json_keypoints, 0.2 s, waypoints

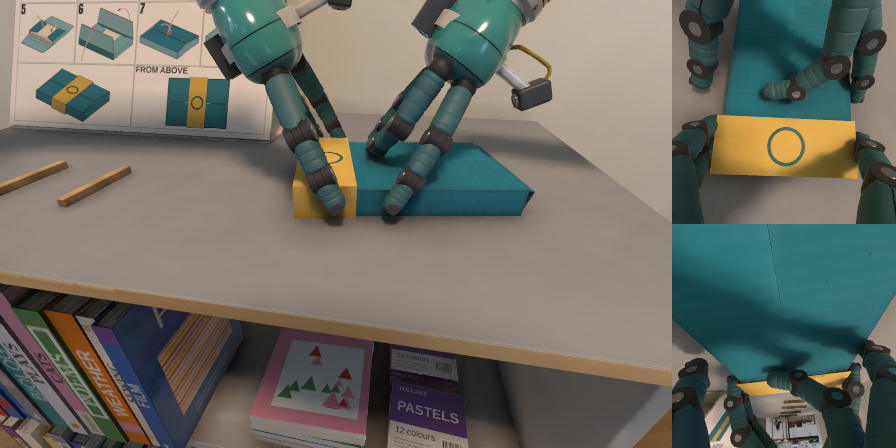R 475 32 81, -10 53 -84, -99 -13 4, 99, tips 0 -83 142, 12 76 146, -12 -9 134. L 461 79 80, 9 -44 -89, -98 -21 1, 125, tips 0 74 145, 12 -67 146, -12 -68 146. Base. Head 11 32. Camera 174 17 191, 84 16 -52, 19 -98 0
{"right": {"points": [486.8, -32.5, 182.1, 533.7, 39.1, 79.0, 415.4, 23.9, 83.7], "thumb": [0.0, -83.0, 141.8], "index": [11.5, 75.9, 145.7], "middle": [-11.5, -9.0, 134.1]}, "left": {"points": [450.7, 132.5, 186.7, 390.3, 63.7, 80.6, 531.7, 94.6, 78.8], "thumb": [0.0, 74.1, 145.4], "index": [11.5, -67.3, 146.4], "middle": [-11.5, -68.1, 145.9]}, "base": [0.0, 0.0, 0.000], "head": [0.192, 0.553]}

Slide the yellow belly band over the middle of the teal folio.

{"right": {"points": [484.3, -35.1, 186.4, 533.1, 36.6, 82.6, 409.8, 20.1, 88.0], "thumb": [0.0, -87.4, 139.8], "index": [11.5, 75.8, 145.7], "middle": [-11.5, -6.2, 135.3]}, "left": {"points": [450.8, 132.2, 185.6, 397.5, 65.2, 79.4, 524.0, 92.8, 77.5], "thumb": [0.0, 64.3, 148.7], "index": [11.5, -55.2, 149.2], "middle": [-11.5, -64.0, 147.0]}, "base": [0.1, 0.0, 0.000]}
